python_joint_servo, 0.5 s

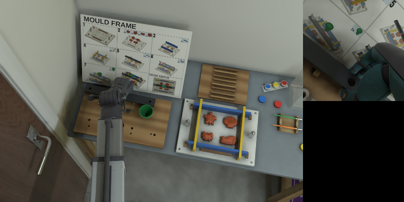R joints -13 77 117 -12 -42 21, 729 150 25, 0 0 -100, 100 -1 0, 29, tips 16 23 123, 21 67 123, 3 67 125, -9 32 79, -18 32 70. Torso joints 672. Base. Camera 165 -93 1318, 40 8 -92, 18 -98 -1
arm.servo_j([-0.232, 1.350, 0.117, -0.215, -0.725, 0.360])
arm.gripper.move(0.029)
arm.move_thumb(0.016, 0.023, 0.123)
arm.move_index(0.021, 0.067, 0.123)
arm.move_middle(0.003, 0.067, 0.125)
arm.move_ring(-0.009, 0.032, 0.079)
arm.move_little(-0.018, 0.032, 0.070)
torso.move(0.672)
base.move(0.000, 0.000, 0.000)

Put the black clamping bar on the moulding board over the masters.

arm.servo_j([-0.180, 1.439, 0.096, -0.154, -0.803, 0.264])
arm.gripper.move(0.014)
arm.move_thumb(0.016, 0.041, 0.118)
arm.move_index(0.021, 0.061, 0.123)
arm.move_middle(0.004, 0.058, 0.122)
arm.move_ring(-0.009, 0.031, 0.078)
arm.move_little(-0.018, 0.033, 0.070)
